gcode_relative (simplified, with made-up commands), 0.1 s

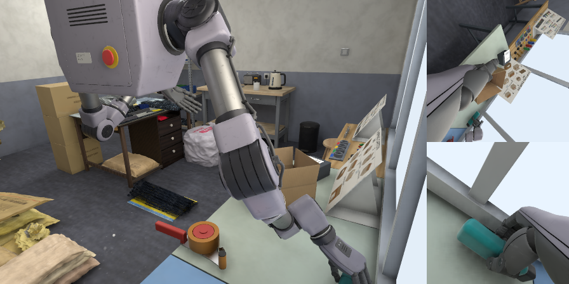R 94 -596 43, -1 -9 -100, -16 -98 9, 28, tips 16 24 124, 22 67 125, 5 67 125, -13 67 121, -32 67 110. L 461 83 469, -5 -96 26, -42 26 87, 29, tips 55 -104 74, 30 -143 97, 5 -153 102, -20 -147 95, -44 -122 85. Base. Camera -518 -530 646, 83 44 -35, 46 -89 -3

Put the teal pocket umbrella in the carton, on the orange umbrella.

T1 G91 G1 X3.0 Y0.7 Z15.5 A-0.4 B0.3 C0.0 S13.0
T2 G91 G1 X0.0 Y0.0 Z0.0 A0.0 B0.0 C0.0 S28.8
